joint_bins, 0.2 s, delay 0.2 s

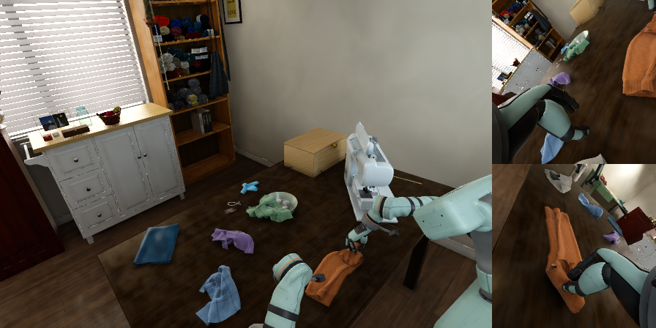R joints 78 60 -45 119 100 -86 38, 522 -91 53, -4 -7 -100, 52 85 -8, 2, tips 12 29 105, 17 44 106, 4 44 105. L joints 50 68 0 130 104 -115 75, 520 261 122, 0 -1 -100, -97 26 0, 35, tips 13 -16 104, 18 -63 106, 3 -63 105. Torso joints 77. Base. Camera 84 600 845, 77 -44 -47, -54 -84 -8

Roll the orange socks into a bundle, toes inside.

138 123 124 119 138 120 123 0 128 128 128 128 128 128 128 128 128 128 128 128 128 128 128 128 111 128 128 128 128 128 128 128 128 128 128 128 128 128
